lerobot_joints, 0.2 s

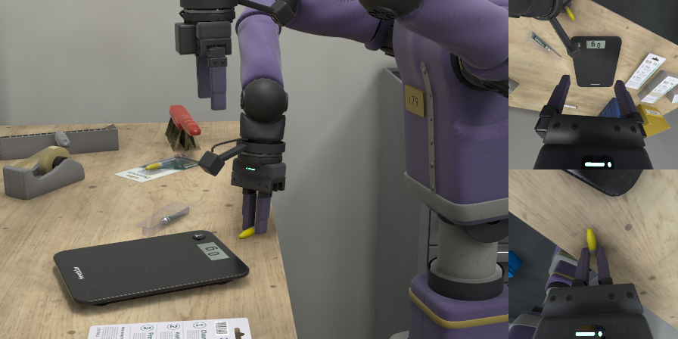R joints 111 7 -127 96 -81 49 44, 362 21 14, 11 9 -99, 62 -78 0, 11. L joints 124 20 -109 60 118 -97 37, 440 107 225, 0 0 -100, 0 100 0, 68. Torso joints 377. Camera 654 1112 427, -25 -93 -28, -97 26 -1
{"right_j1.pos": 111.2, "right_j2.pos": 7.1, "right_j3.pos": -126.8, "right_j4.pos": 95.8, "right_j5.pos": -80.9, "right_j6.pos": 49.2, "right_j7.pos": 43.7, "right_grip.pos": 16, "left_j1.pos": 124.1, "left_j2.pos": 19.7, "left_j3.pos": -109.2, "left_j4.pos": 60.0, "left_j5.pos": 118.0, "left_j6.pos": -97.0, "left_j7.pos": 37.4, "left_grip.pos": 100, "t1.pos": 377.1}

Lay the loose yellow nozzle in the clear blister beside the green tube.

{"right_j1.pos": 112.2, "right_j2.pos": 7.5, "right_j3.pos": -126.1, "right_j4.pos": 96.3, "right_j5.pos": -80.0, "right_j6.pos": 50.0, "right_j7.pos": 43.4, "right_grip.pos": 15, "left_j1.pos": 124.1, "left_j2.pos": 19.7, "left_j3.pos": -109.2, "left_j4.pos": 60.0, "left_j5.pos": 118.0, "left_j6.pos": -97.0, "left_j7.pos": 37.4, "left_grip.pos": 100, "t1.pos": 377.1}
